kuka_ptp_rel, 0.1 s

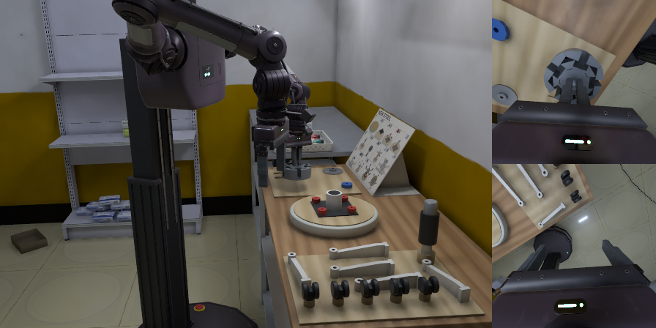R joints -43 127 31 112 -64 17 139, 441 -319 338, 0 0 -100, 0 -100 0, 110. L joints 74 92 -120 109 -46 -13 -125, 268 444 119, 0 0 -100, -73 -68 0, 9. Torso joints 849. Base. Camera 798 -1302 693, -38 88 -30, 92 39 -3

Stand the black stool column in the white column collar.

R: PTP_REL {A1 0.08, A2 -0.06, A3 -0.01, A4 0.12, A5 -0.04, A6 -0.05, A7 0.04}
L: PTP_REL {A1 0.18, A2 -0.39, A3 0.49, A4 0.89, A5 -0.83, A6 -0.50, A7 1.23}
L: GRIP(0.0)
